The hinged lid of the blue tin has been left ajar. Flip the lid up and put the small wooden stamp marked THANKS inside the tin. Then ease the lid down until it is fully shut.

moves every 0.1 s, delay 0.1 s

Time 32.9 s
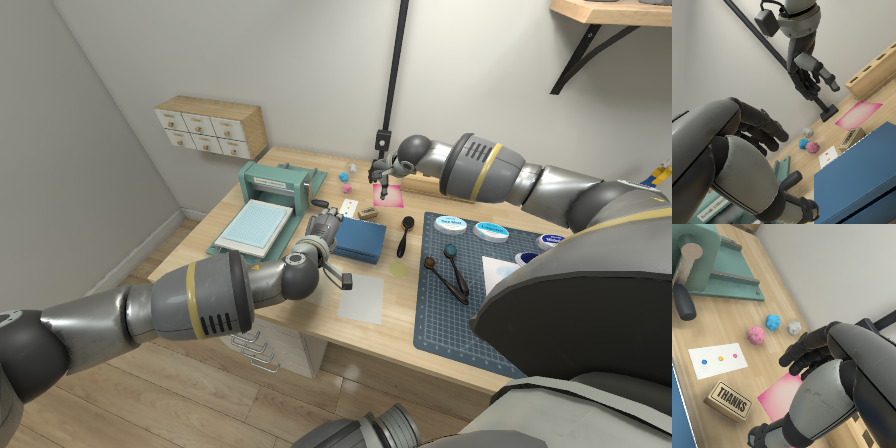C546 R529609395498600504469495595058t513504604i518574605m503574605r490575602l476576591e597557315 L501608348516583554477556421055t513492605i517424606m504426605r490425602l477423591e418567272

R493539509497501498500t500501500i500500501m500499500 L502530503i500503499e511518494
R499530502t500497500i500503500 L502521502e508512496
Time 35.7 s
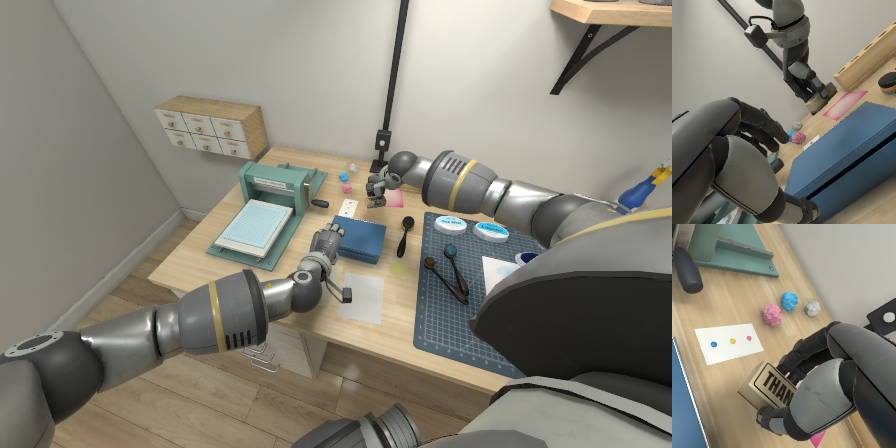C546 R531620395500600500474500597025t514519604i518557605m503557605r489556602l477554592e589565317 L502620350517582555476557422056t513495605i517426605m504427605r490426602l477424592e423575269

R535495460500522500500
R535498460499523501500
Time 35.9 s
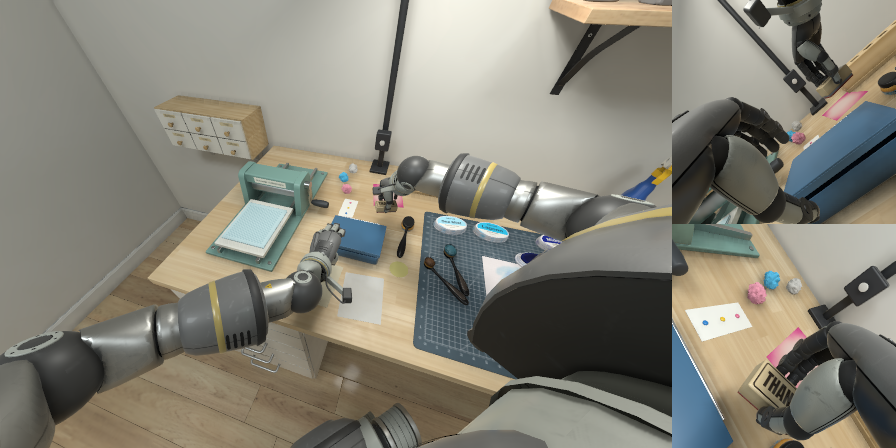C546 R539618387500600501490500599025t514519605i518557605m503557605r489556602l477554592e597561312 L502620350517582555476557422056t513495605i517426605m504427605r490426602l477424592e423575269

R535499459499523500500
R532499462500521500500t499515496
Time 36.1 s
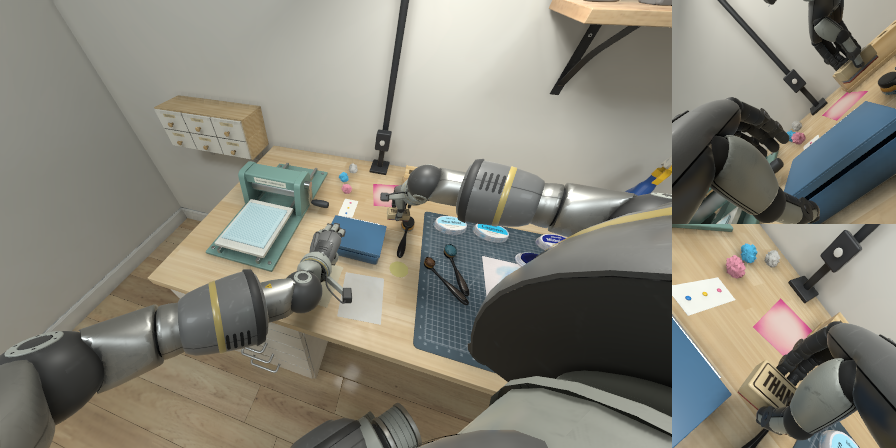C546 R546618378500600500507500600025t514519605i518557605m503557605r489556602l477554592e604557308 L502620350517582555476557422056t513495605i517426605m504427605r490426602l477424592e423575269

R527499468500517500500
R519499478499512500500
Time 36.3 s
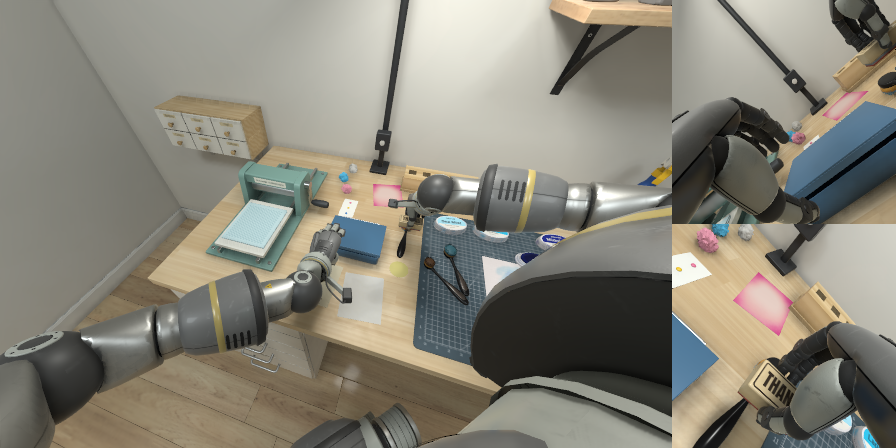C546 R553618370500600501521499598025t514519605i518557605m503557605r489556602l477554592e610551304 L502620350517582555476557422056t513495605i517426605m504427605r490426602l477424592e423575269

R509500490499506500500
hold
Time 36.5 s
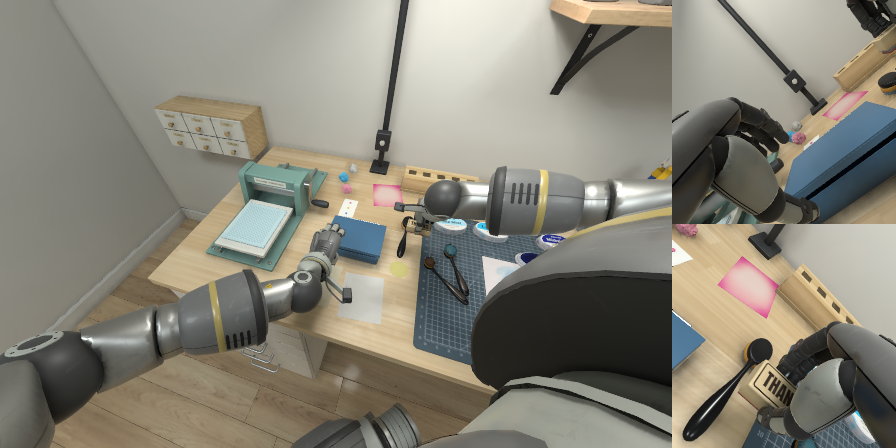C546 R556618366500600500528500596025t513519605i518557605m503557605r489556602l477554592e612546303 L502620350517582555476557422056t513495605i517426605m504427605r490426602l477424592e423575269

hold
R500500500
L502504503501500500500
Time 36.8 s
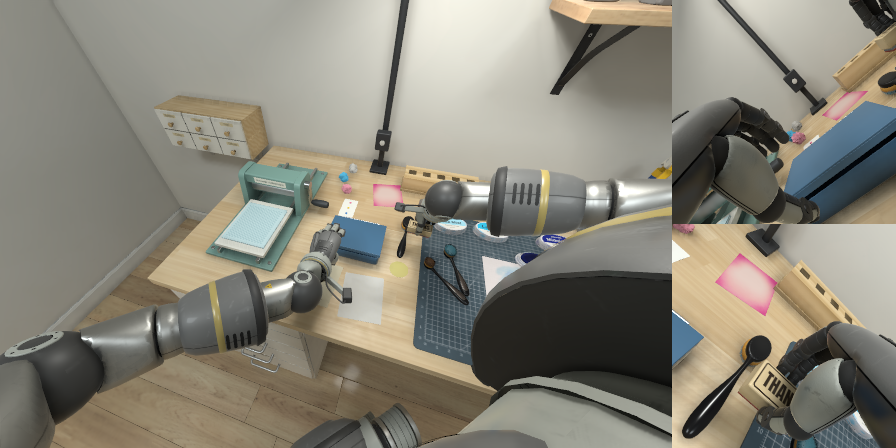C546 R556618366500600500529500596025t513519605i518557605m503557605r489556602l477554592e612546302 L502620350516582555476557422056t513495605i517426605m504427605r490426602l477424592e423575269

L507512508503500499500
L512520512504500498500
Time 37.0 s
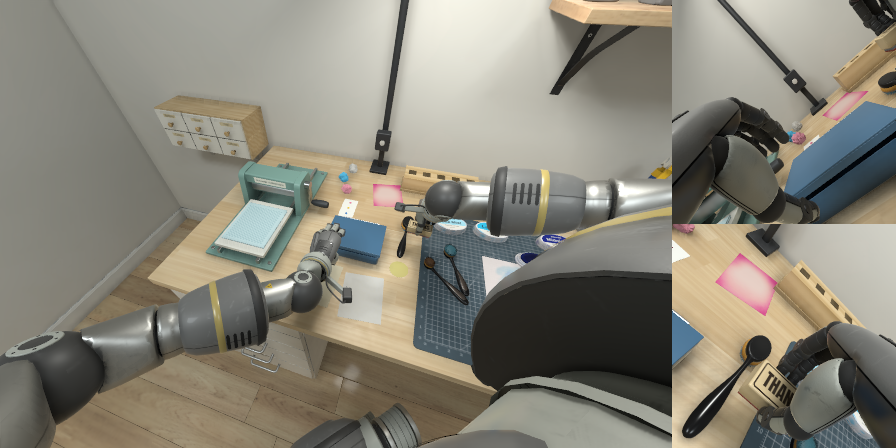C546 R556618366500600500529500596025t513519605i518557605m503557605r489556602l477554592e612546302 L502620350516582555476558422057t513495605i517426605m504427605r490426602l477424591e423575269

L515526516505500498500
L515524518505500499500e532517500
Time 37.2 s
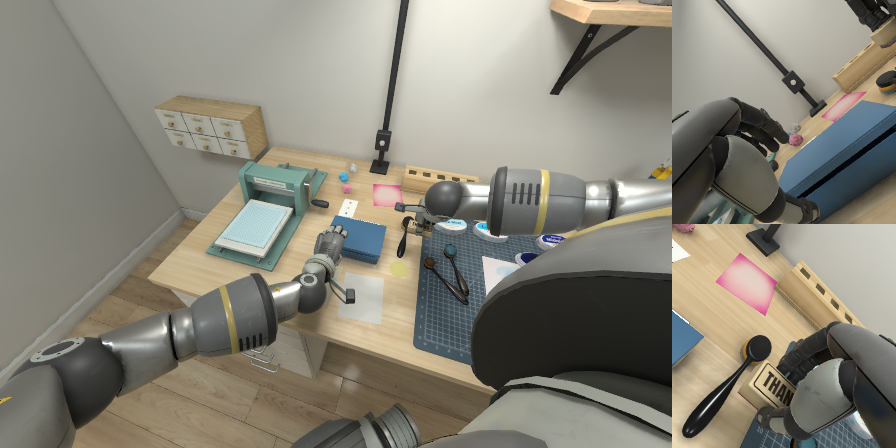C546 R556618366500600500529500596025t513519605i518557605m503557605r489556602l477554592e612546302 L504624353518580558477560424057t513495605i517426605m504426605r490426602l477424592e428579269

L512516518e528510503
L507505516e519505502
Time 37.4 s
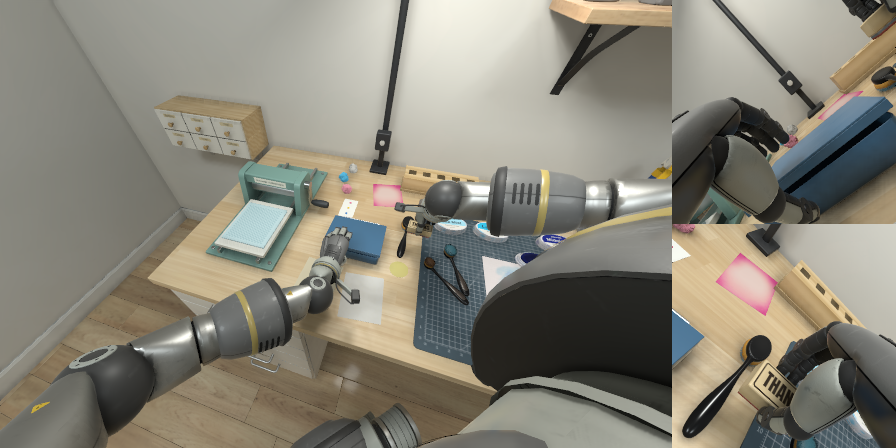C546 R556618366500600500529500596025t513519605i518557605m503557605r489556602l477554592e612546302 L508630357518577561477563426057t513495605i517426605m504426605r490426602l477424592e435584268

Rt498515496 L504498510501500499500e510501502
L502493506
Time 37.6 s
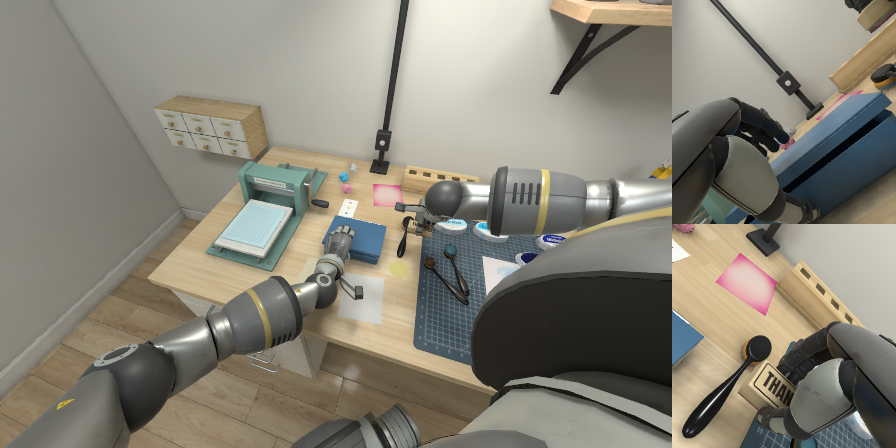C546 R556618366500600500529500596025t513519605i518557605m503557605r489556602l477554592e612546302 L509631360518577561477564426057t513495605i517426605m504426605r490426602l477424592e439585269

L501491505500500500500
L501490503501500500500
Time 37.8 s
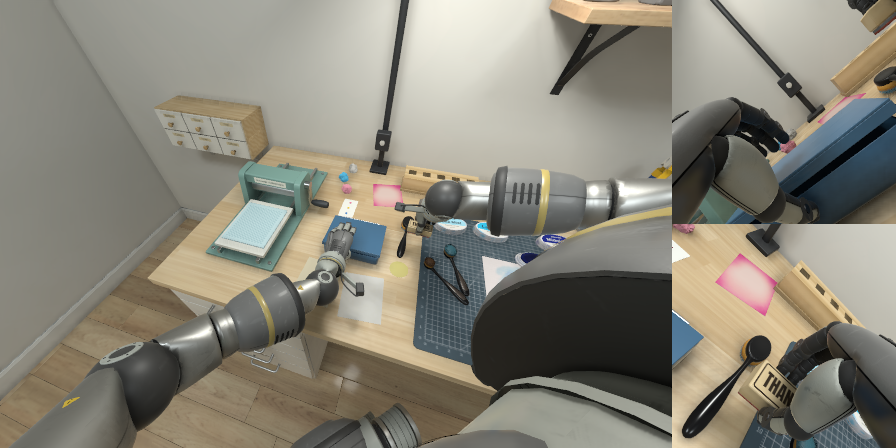C546 R556618366500600500529500596025t513519604i518557605m503557605r489556602l477554592e612546302 L510630362519576562478565427057t513495605i517426605m504426605r490426602l477424592e440584270

L501489501503500499500
L499487500505500499500
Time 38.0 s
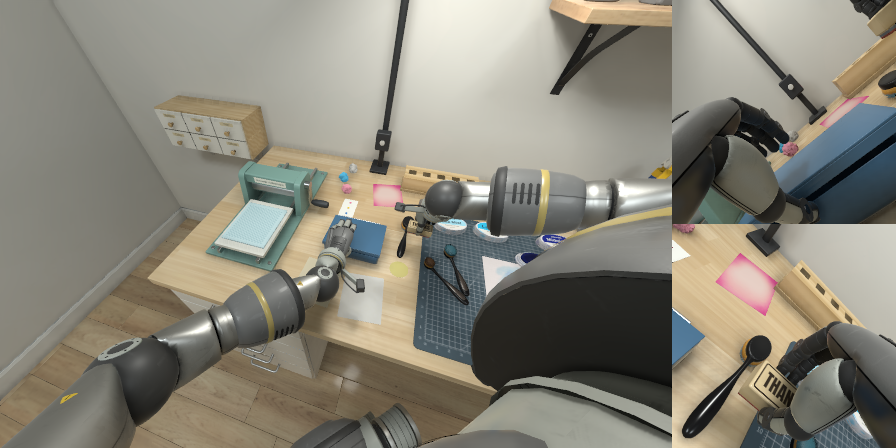C546 R556618366500600500529500596025t513519604i518557605m503557605r489556602l477554592e612546302 L510628363519576562478565427057t513496605i517426605m504426605r490426602l477424592e440583270

L499484501507500498500t500499499
L501480501509500497500
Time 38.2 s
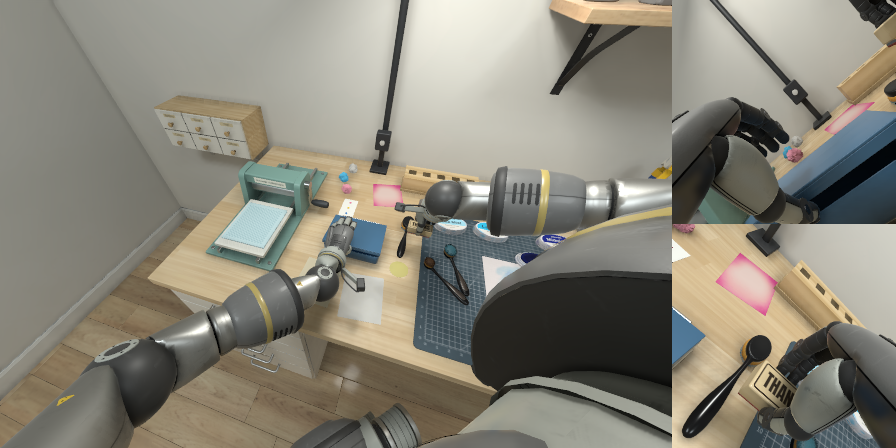C546 R556618366500600500529500596025t513519604i518557605m503557605r489556602l477554592e612546302 L510625363520574565478567429057t513496605i517426605m504426605r490426602l477424592e439584270

L502477502510500497500t500498499e498501498
L502473506511500496500e500499501
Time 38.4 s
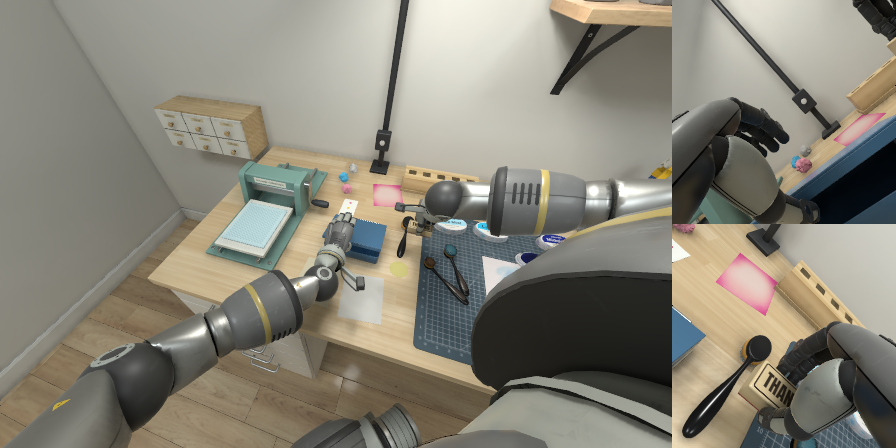C546 R556618366500600500529500596025t513519604i518557605m503557605r489556602l477554592e612546302 L510621363521569569480572434057t513496604i517426605m504426605r490426602l477424592e438584269

L503470512511500496500t500498500e503497504
L505470517509500497500t500499501e508493509
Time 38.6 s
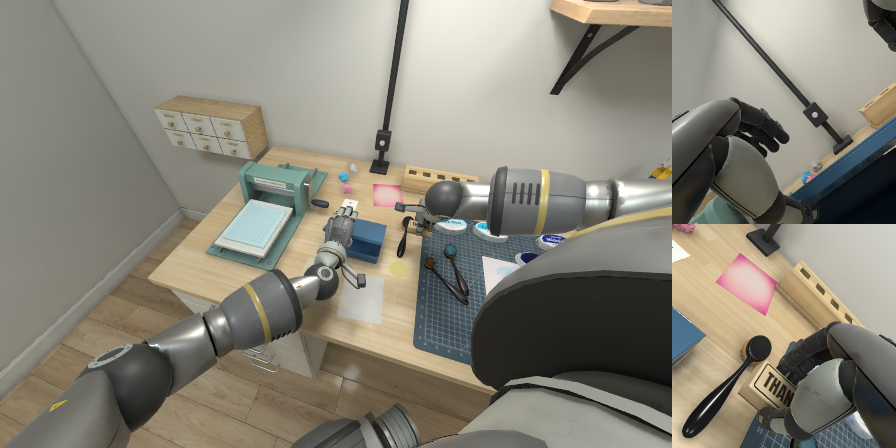C546 R556618366500600500529500596025t513519604i518557605m503557605r489556602l477554592e612546302 L511615364523563574482578440056t513495604i517426605m504426605r490426602l477424592e438584269

L507470524505500499500e512487515
L509472529e517483519
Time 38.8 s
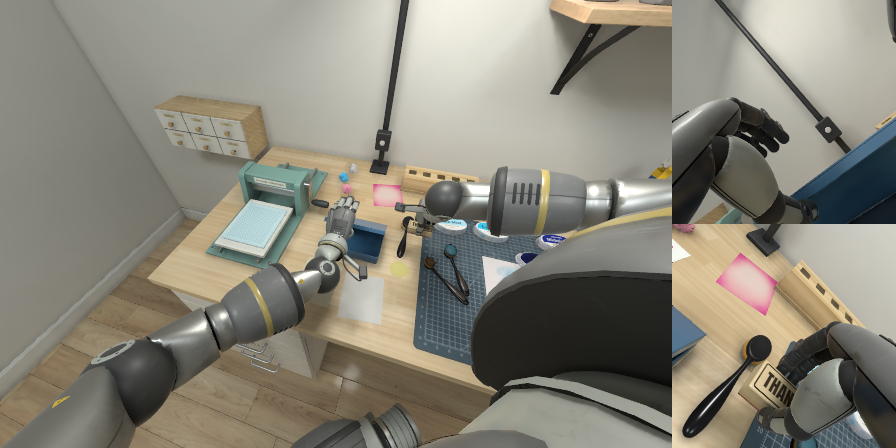C546 R556618366500600500529500596025t513519604i518557605m503557605r489556602l477554592e612546302 L512608368524557579484582445056t513495604i517426605m504426605r490426602l477424592e440583271

L511476534e523481520
L511482534e528482519
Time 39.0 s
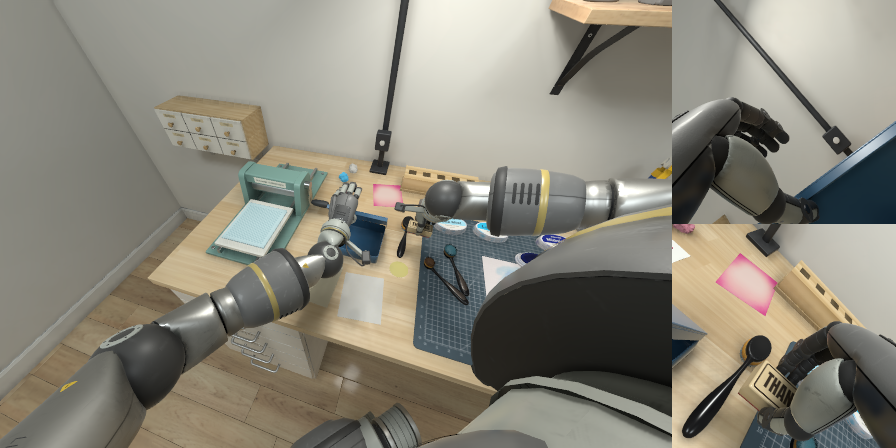C546 R556618366500600500529500596025t513519604i518557605m503557605r489556602l477554592e612546302 L514602374524556579484583447056t513495605i517426605m504426605r490426602l477424592e443579275

L510490531e530485515
L508496525e529487511
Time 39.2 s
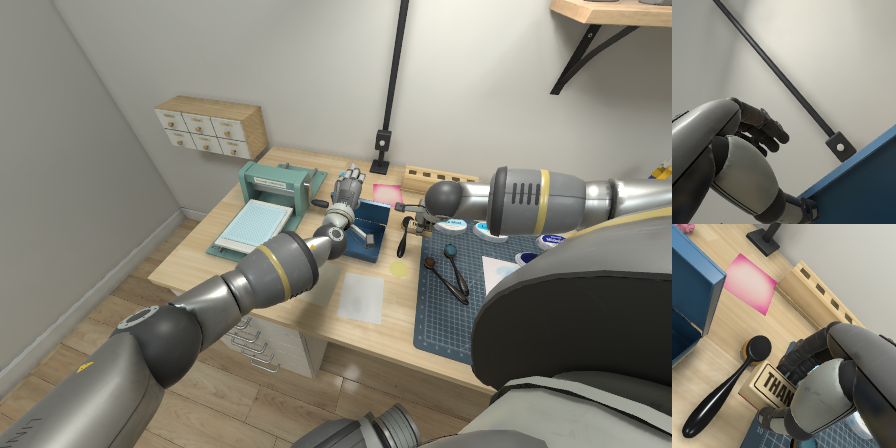C546 R556618366500600500529500596025t513519604i518557605m503557605r489556602l477554592e612546302 L516598382524556579484583447056t513495605i517426605m504426605r490426602l477424592e449575279

L505500518
L503500511
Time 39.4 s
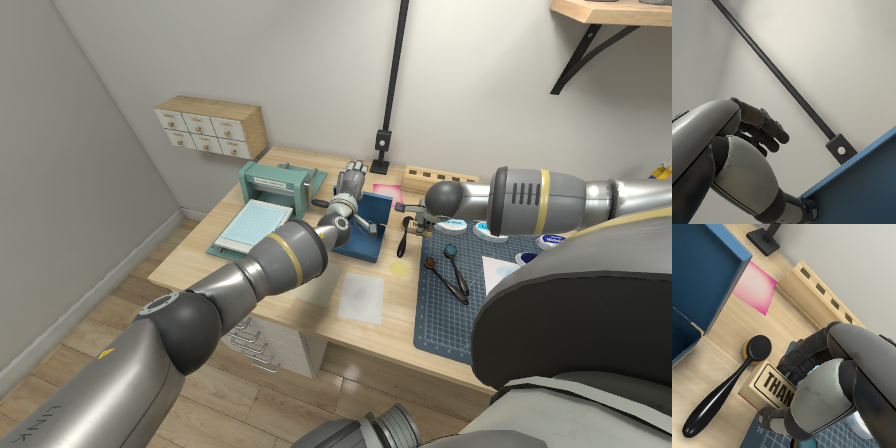C546 R556618366500600500529500596025t513519604i518557605m503557605r489556602l477554592e612546302 L518597387524556579484583446056t513495605i517426605m504426605r490426602l477424592e455572281

hold
hold
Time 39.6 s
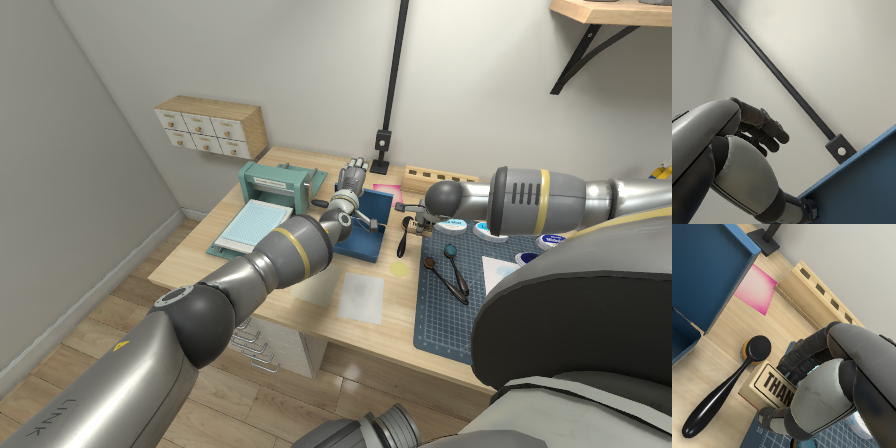C546 R556618366500600500529500596025t513519604i518557605m503557605r489556602l477554592e612546302 L518597390524556579483583447056t513495605i517426605m504426605r490426602l477424592e459571282

Lt500501500
hold
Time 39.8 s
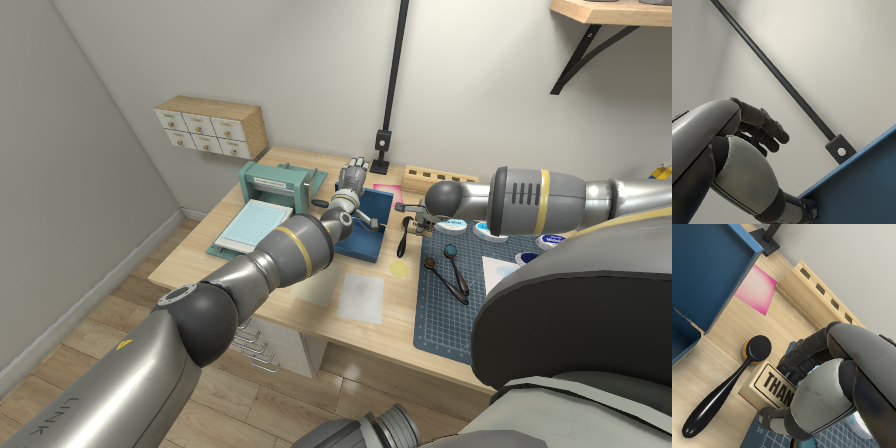C546 R556618366500600500529500596025t513519604i518557605m503557605r489556602l477554592e612546302 L519597390524556579483583447056t513495605i517426605m504426605r490426602l477424592e459571282

L498500494
L493499479
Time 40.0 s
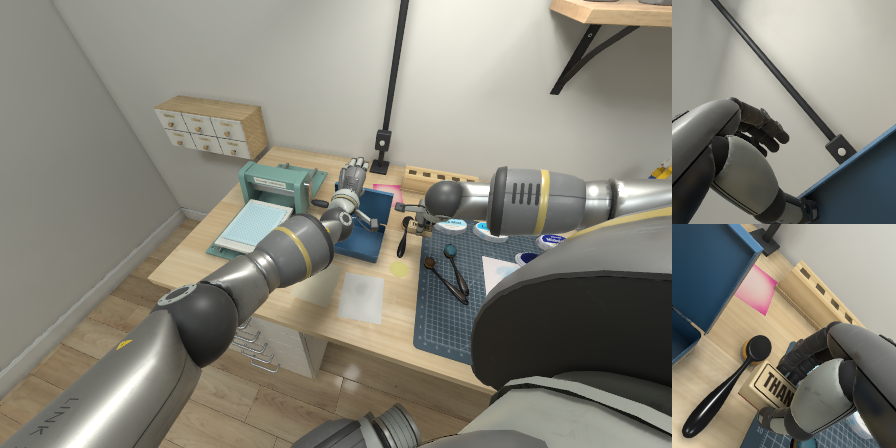C546 R556618366500600500529500596025t513519604i518557605m503557605r489556602l477554592e612546302 L519597390524556579483583447056t513495605i517426605m504426605r490426602l477424592e459571282

R492500499 L482497469
R476499498 L467494469e446511484
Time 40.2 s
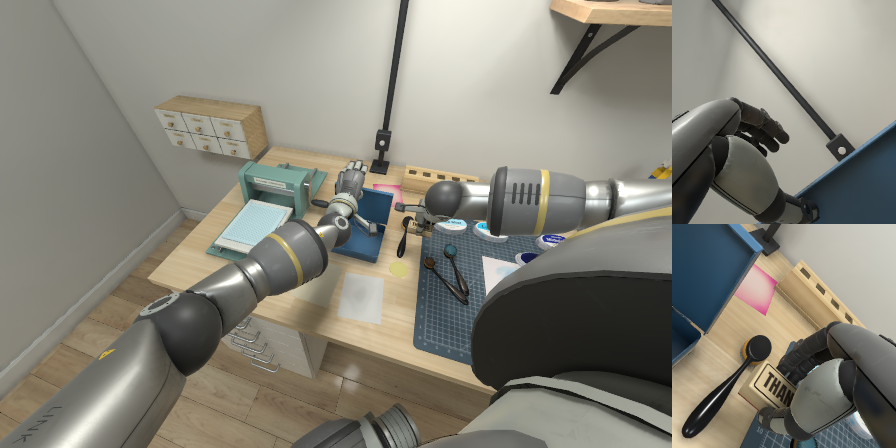C546 R556618366500600500529500596025t513519604i518557605m503557605r489556602l477554592e612546302 L516597384524556579484583446057t513495605i517426605m504426605r490426602l477424592e454573280

R461500498i499492498r501497499l500498499e481533510 L456493478e445502485
R450501498e472541514 L449492489e451496486
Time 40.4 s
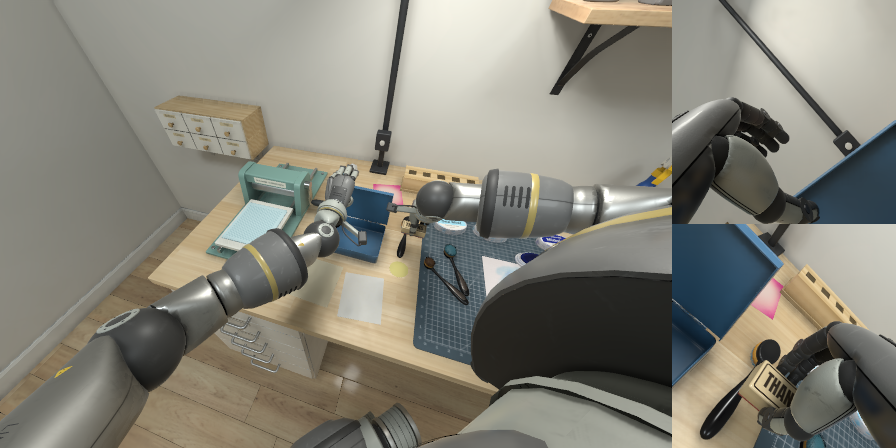C546 R550618365500600500529500596025t513519604i518557605m503557605r489556602l477554592e610550303 L508595378524556579484583446057t513495605i517426605m504426605r490426602l477424592e442576277

R445501500e463544516 L446492495e456493486
R444502504t500515496l500501500e457542517 L445490498e460492485
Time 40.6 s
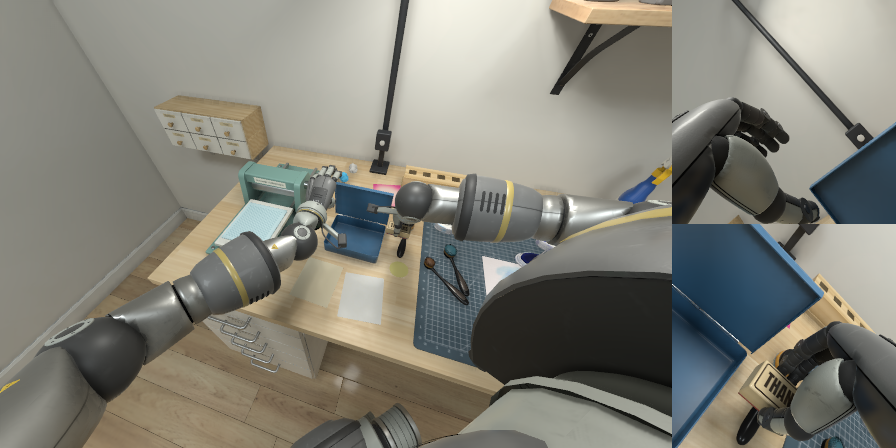C546 R539618365500600500529500596025t513519604i517557605m503557605r490556602l477552591e605558306 L497594376524556579484583446057t513495605i517426605m504426605r490426602l477424592e432575274

R447508509e453537517 L446491498e463492484
R451516515e452531515 L446491499e466492483
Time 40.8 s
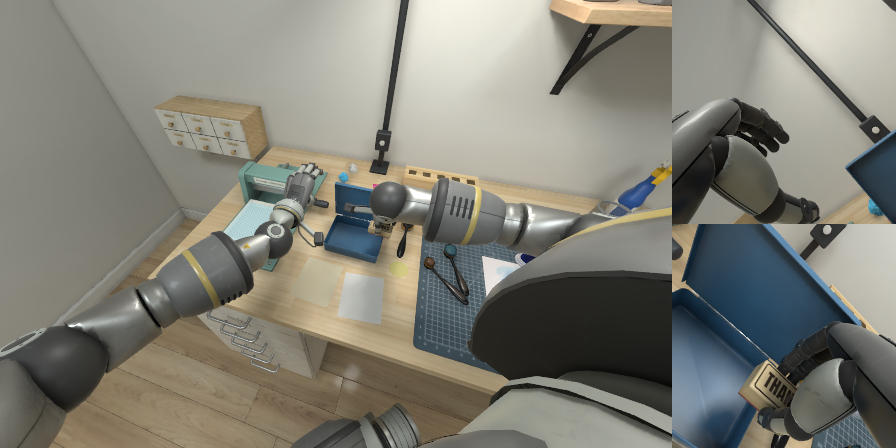C546 R527619366500600500529500596025t513519604i517557605m503557605r490556602l477553591e596567310 L486592376524556579484583447057t513495605i517426605m504426605r490426602l477424592e423574270

R462526515 L449492499e471493483
R479537508 L457493499
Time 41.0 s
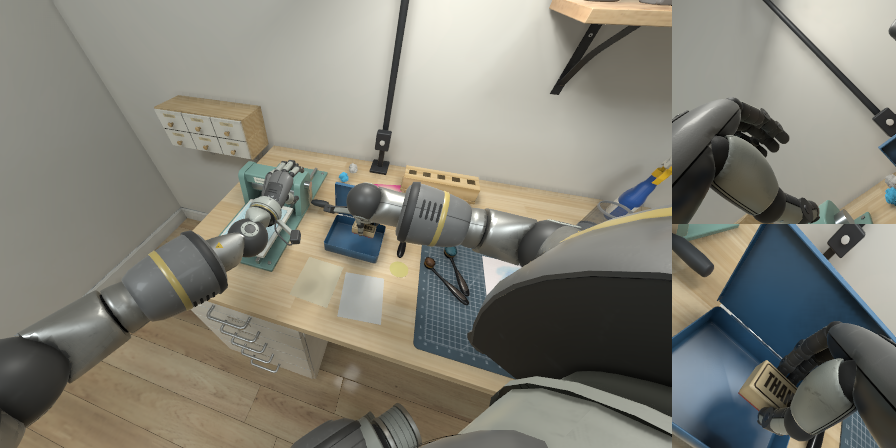C546 R517623370500600499529501596025t513519604i517557605m503557605r490556602l477553591e585574313 L474590375524556579484583447057t513495605i517426605m504426605r490426602l477424592e416572267

R494539502 L471495498
R500530500 L487498499
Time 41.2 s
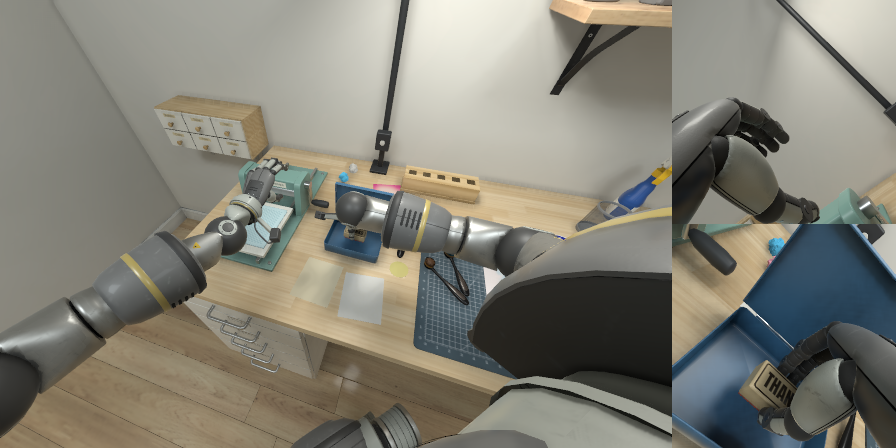C546 R514631371500600499529501596025t513519604i517557605m503557605r490556602l477554591e579579313 L466588375524556579483583447057t513495605i517426605m504426605r490426602l477424592e411571263

R501517501t500508498i500496499m500497499r500498499 L497499500
R501508500t500501500i500499500m500499500r500499500
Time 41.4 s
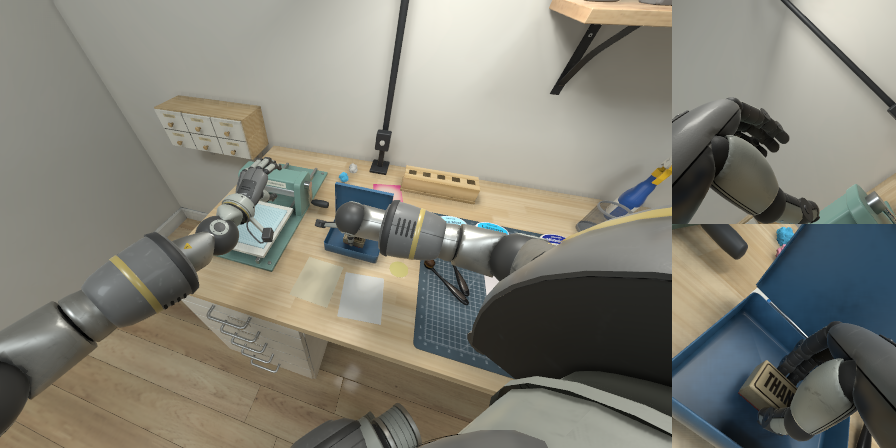C546 R513637371500600500529500596025t513519604i517557605m503557605r490556602l477554591e577581312 L464588375524556579484583447057t513495605i517426605m504426605r490426602l477424592e409571262

Rt500499500i500501500m500501500r500501500 L500500500
Rl500501500
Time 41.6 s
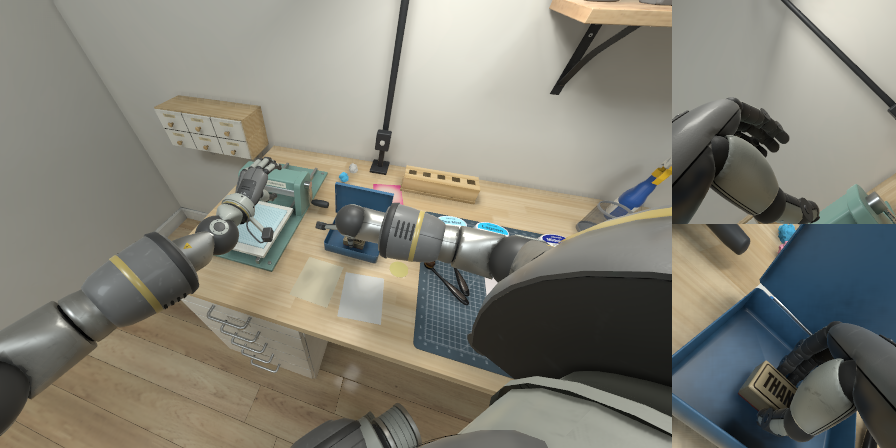C546 R514638371500600500529500596027t513517604i517557605m503557605r490556602l477554591e577582312 L464588375524556579484583447057t513495605i517426605m504426605r490426602l477424592e409571262

Ri500501500m500502500r500502500l500502500
Rt500499500i500502500m500502500r500502500l500502500
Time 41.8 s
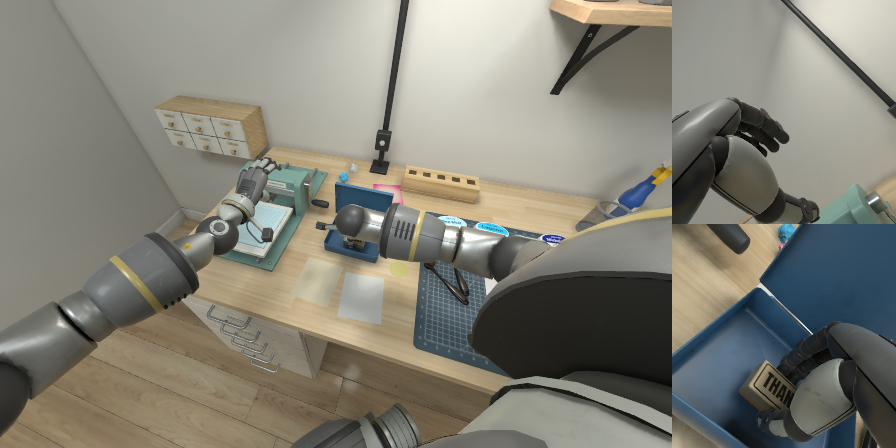C546 R514638371500600500529500596029t513517604i517558605m503558605r490557602l477554591e577582312 L464588375524556579484583447057t513495605i517426605m504426605r490426602l477424592e409571262

R500500500t500496500i500505500m500505500r500505500l500505500
Rt500495500i500505500m500506500r500508500l500509500
Rt500497500i500504500r500506500l500510500
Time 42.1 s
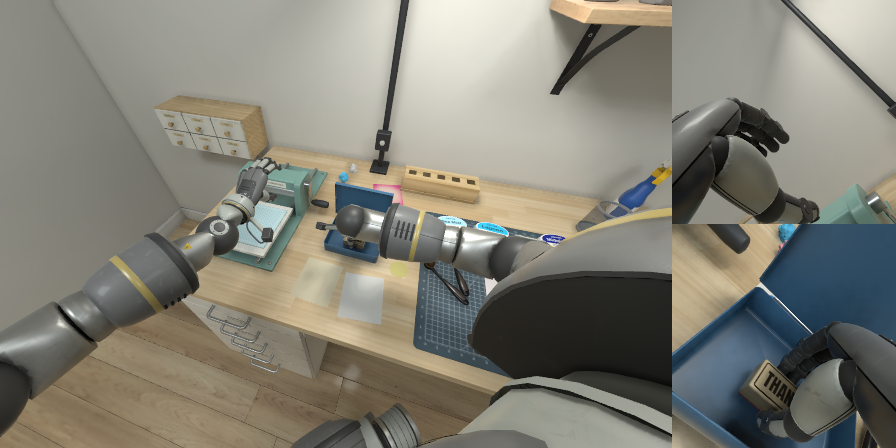C546 R514638371500600500529500596031t513516605i517560605m503560605r490559602l477556591e577582312 L464588375524556579484583447057t513495605i517426605m504426605r490426602l477424592e409571262

Rt500499500
Rt500501500l500504500
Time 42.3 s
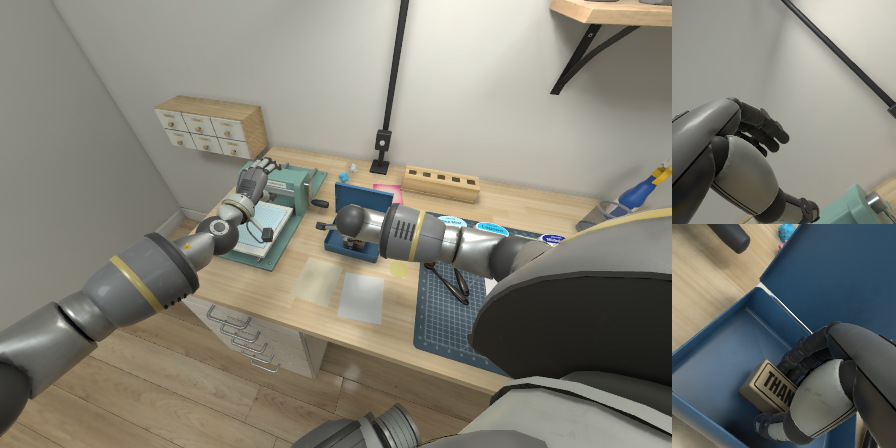C546 R514638371500600500529500596038t513513605i517563605m503564605r490564602l477563592e577582312 L464588375524556579484583447057t513495605i517426605m504426605r490426602l477424592e409571262

hold
hold
hold
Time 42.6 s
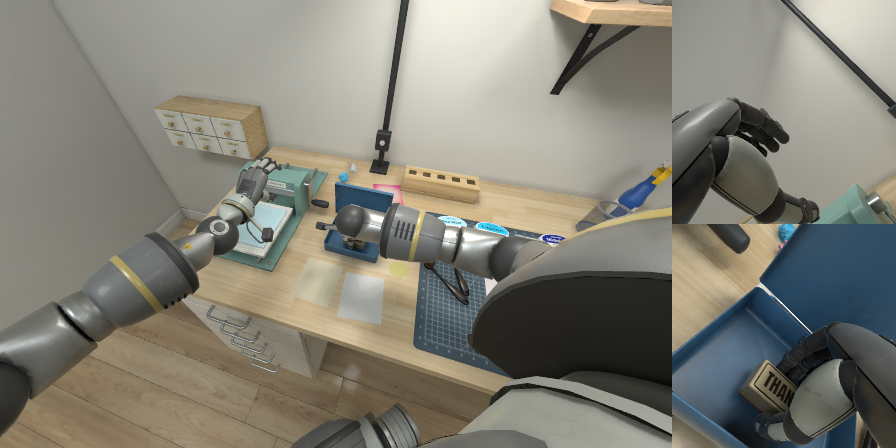C546 R514638371500600500529500596038t513514604i517564605m503565605r490565602l477567592e577582312 L464588375524556579484583447057t513495605i517426605m504426605r490426602l477424592e409571262

R499484499500501500500t500497500i500503500m500503500r499503500l500503500
R499468498500502500500t500499500i500502500m500502500r499502500l500502500
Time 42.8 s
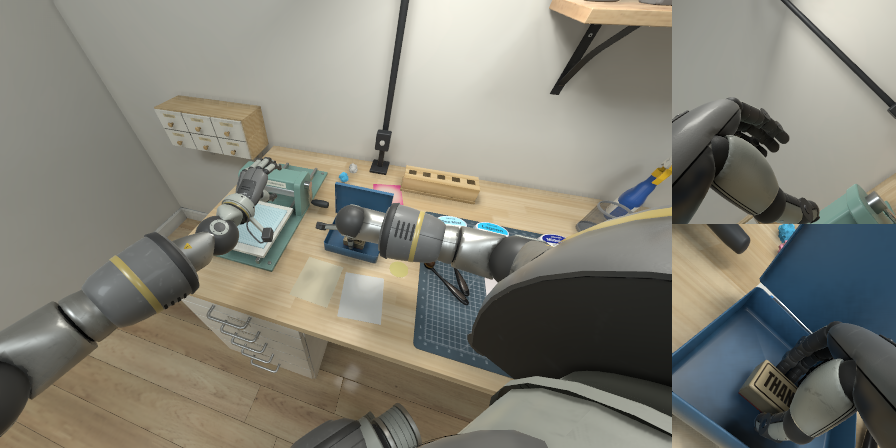C546 R514637371500600500529500596038t513514604i517564605m503565605r490565602l477567592e577582312 L464588375524556579484583447057t513495605i517426605m504426605r490426602l477424592e409571262

R499455498500502500500t500496500i500505500m500505500r500505500l500504500e505485510
R499450498t500496500i500505500m500504500r500505500l500504500
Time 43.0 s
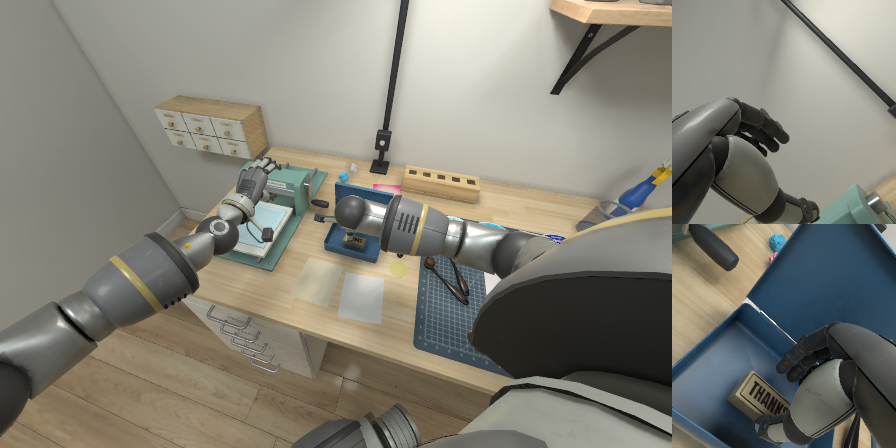C546 R513629370500600500531500595041t513512605i517566605m503567605r489567602l477569592e578580313 L464588375524556579484583447057t513495605i517426605m504426605r490426602l477424592e409571262

R499446501500501500500r500504500
R499447502
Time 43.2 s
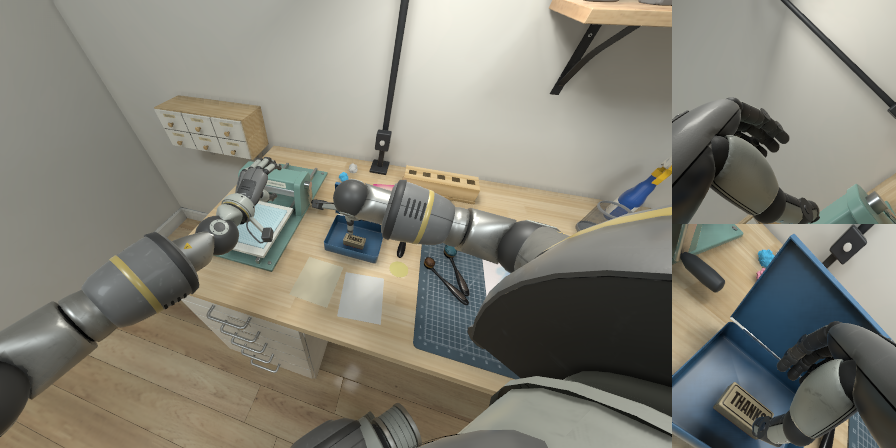C546 R513617370500600500531500595047t513510605i517570605m503570605r489570602l477572592e579577315 L464588375524556579484583447057t513495605i517426605m504426605r490426602l477424592e409571262

R500448507
R503453514e497481514
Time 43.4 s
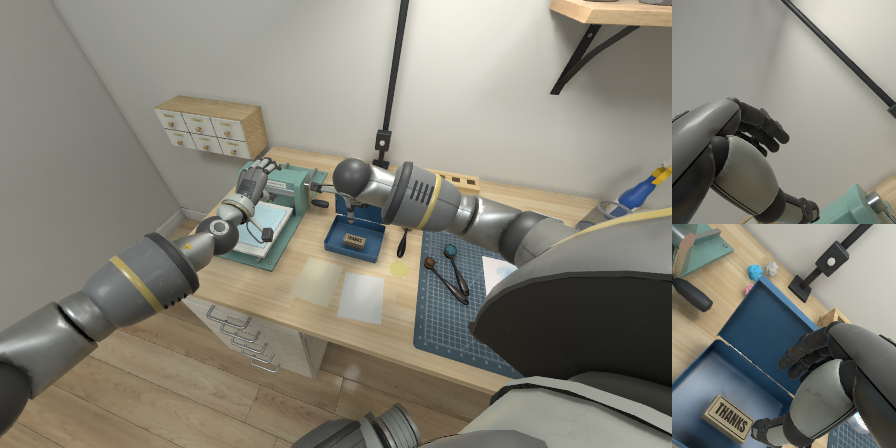C546 R513606371500600500532500595049t513509605i517571605m503570605r489571602l477573592e579574317 L464588375524556579484583447057t513495605i517426605m504426605r490426602l477424592e409571262

R509468529e498482513
R513486541e497487509
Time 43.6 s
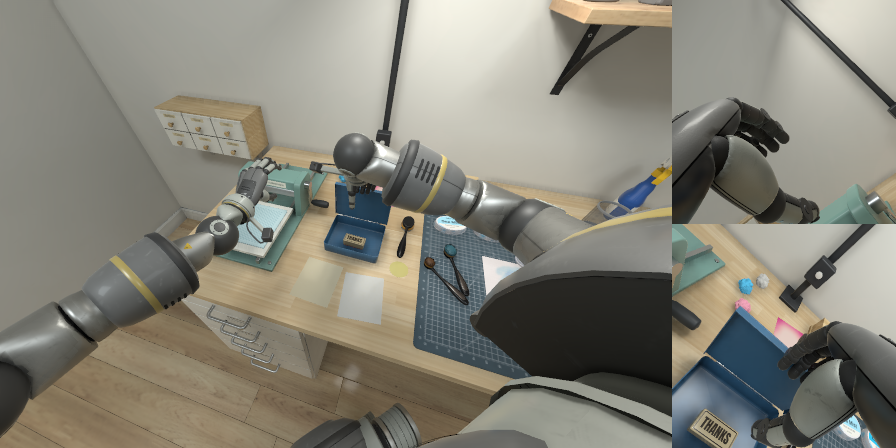C546 R514597375500600500532500595049t513508605i517571605m503570605r489571602l477573592e579570320 L464588375524556579484583447057t513495605i517426605m504426605r490426602l477424592e409571262

R512511535e497498503
R506528519e499506497
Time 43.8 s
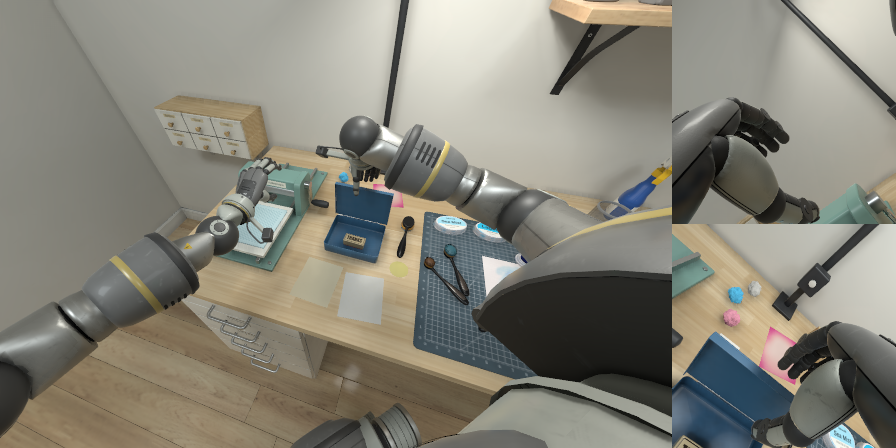C546 R517595384500600500532500595049t513508605i517571605m503570605r489571602l477573592e578567322 L464588375524556579484583447057t513495605i517426605m504426605r490426602l477424592e409571262

R499528495
R492516477
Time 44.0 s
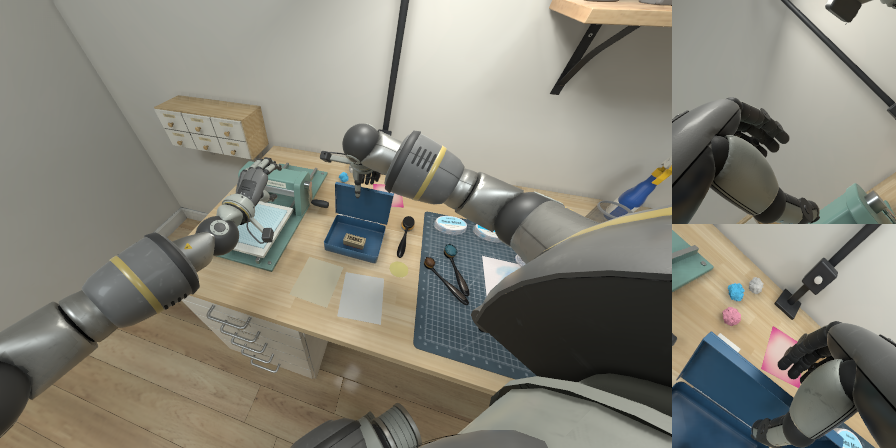C546 R518602386500600499532501595049t513508605i517571605m503570605r489571602l477573592e578568322 L464588375524556579484583446057t513495605i517426605m504426605r490426602l477424592e409571262

R489510465
R488509464
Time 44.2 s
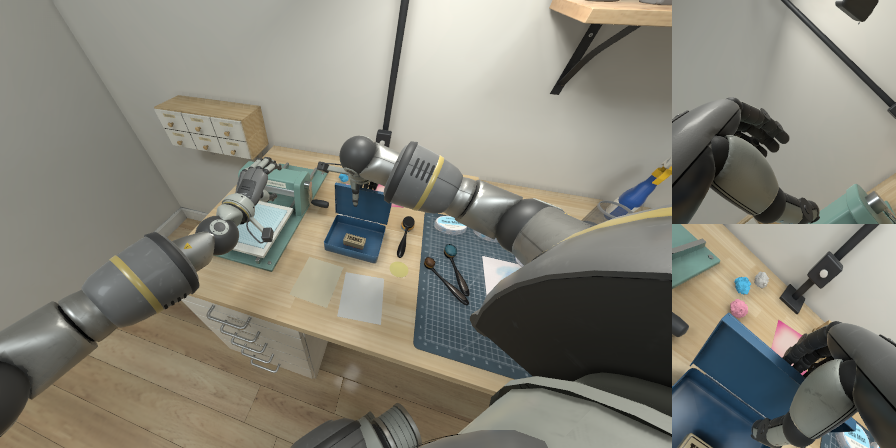C546 R516605380500600500532500595050t513508605i517571605m503571605r489571602l477573592e578570320 L464588375524556579483583447057t513495605i517426605m504426605r490426602l477424592e409571262

R488513466
R489517468
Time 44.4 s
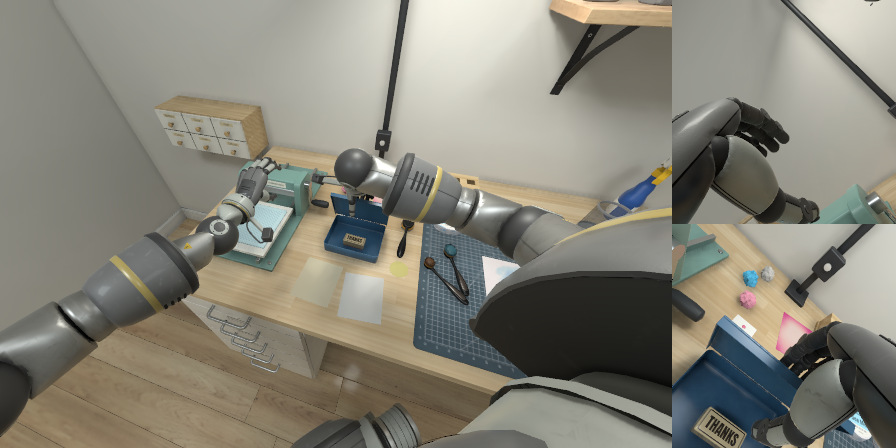C546 R513607372500600500532500595050t513508605i517571605m503571605r489571602l477573592e579572319 L464588375524556579484583447057t513495605i517426605m504426605r490426602l477424592e409571262

R491519473
R493519479
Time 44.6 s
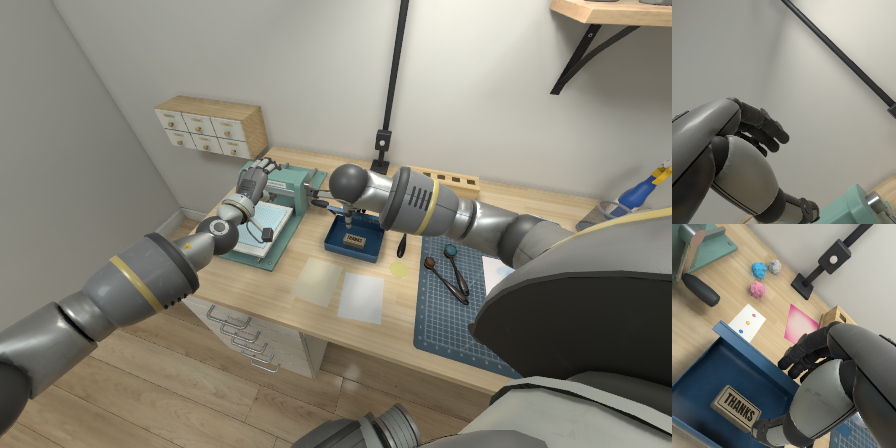C546 R511611366500600500532500595050t513508605i517571605m503571605r489571602l477573592e579575317 L464588375524556579484583447057t513495605i517426605m504426605r490426602l477424592e409571262

R494520483
R495521485
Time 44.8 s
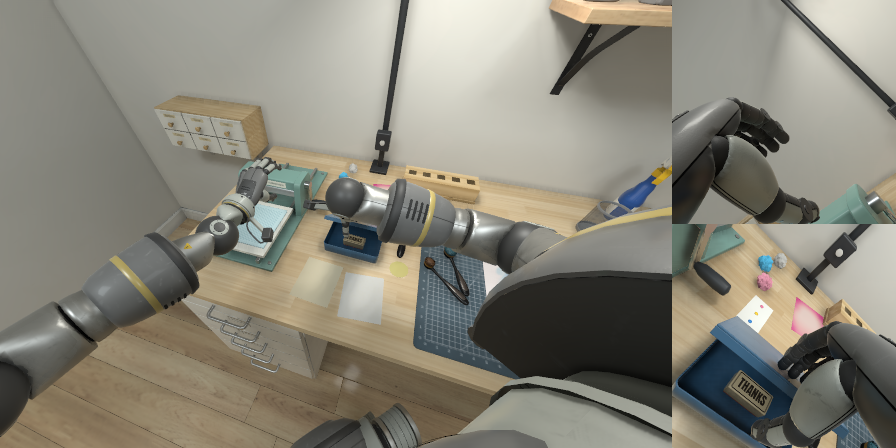C546 R510615362500600500532500595050t513508605i517571605m503571605r489571602l477573592e578577315 L464588375524556579484583447057t513495605i517426605m504426605r490426602l477424592e409571262

R495521488e498507495
R496521490e499506496
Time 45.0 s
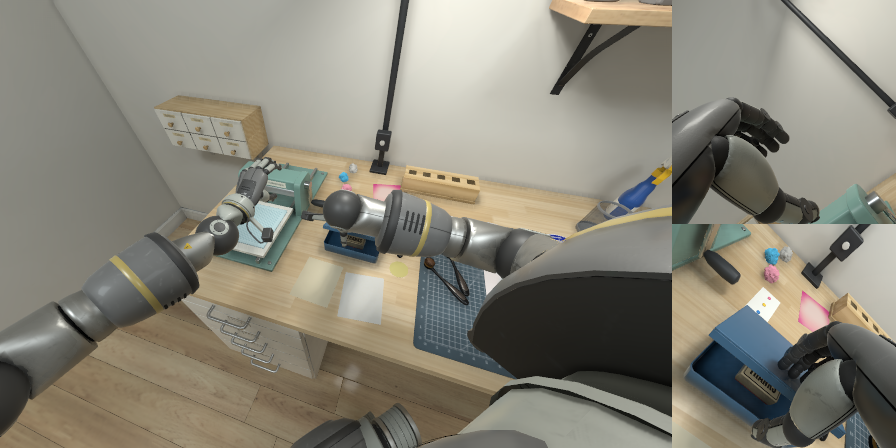C546 R508619359500600500532500595050t513508605i517571605m503571605r489571602l477573592e578580313 L464588375524556579484583447057t513495605i517426605m504426605r490426602l477424592e409571262

R498519493
R499517495
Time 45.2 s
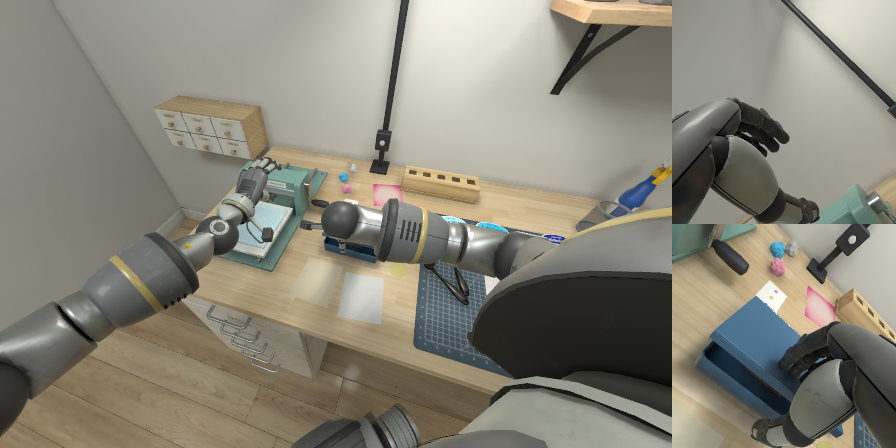C546 R508624357500600500532500595050t513508605i517571605m503571605r489571602l477573592e578581312 L464588375524556579484583447057t513495605i517426605m504426605r490426602l477424592e409571262

R499514496
R499511497
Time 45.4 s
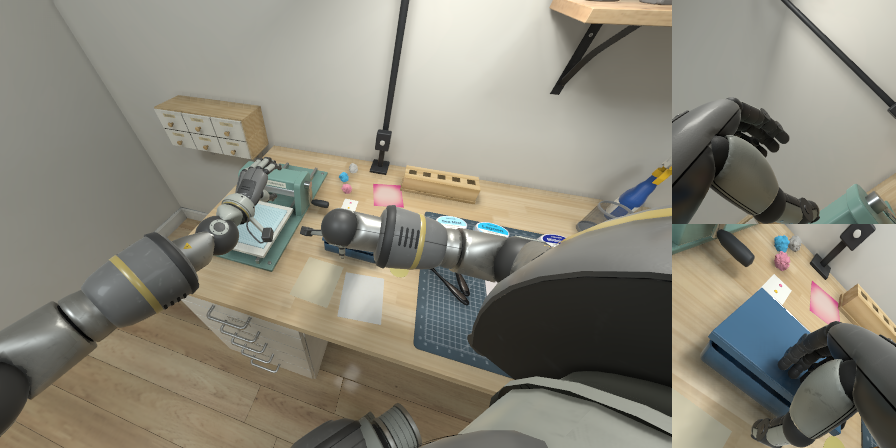C546 R508627356500600500532500595050t513508605i517571605m503571605r489571602l477573592e577582311 L464588375524556579484583447057t513495605i517426605m504426605r490426602l477424592e409571262

R499509499
R500508500
